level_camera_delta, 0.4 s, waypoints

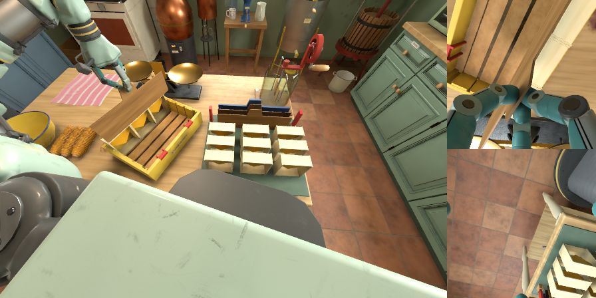R 520 263 43, 0 100 0, -95 0 31, 142, tips 0 -82 147, 71 41 147, -71 41 147. L -342 333 446, 4 100 -2, -87 2 -48, 0, tips 0 6 146, 9 -6 147, -6 -3 146. Base. Head 18 59. Camera 1401, 0 86 51, 100 0 0

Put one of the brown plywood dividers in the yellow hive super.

R500500500500500500500t500500500m500500500 L479583509498500501506t500486492i481511487m517509488 B500500500
